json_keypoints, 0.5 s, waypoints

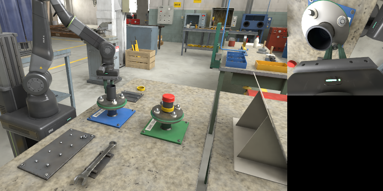R 375 166 123, 0 0 -100, -95 -32 0, 19. Base. Camera 910 -653 523, -35 85 -40, 92 39 3
{"arm": {"points": [374.7, 165.9, 242.5, 393.3, 172.1, 122.6, 356.6, 159.6, 122.5]}, "base": [0.0, 0.0, 0.000]}

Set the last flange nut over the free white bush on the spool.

{"arm": {"points": [373.8, 165.8, 254.6, 399.5, 174.0, 134.6, 348.4, 157.3, 134.6]}, "base": [-0.1, 0.1, 0.000]}
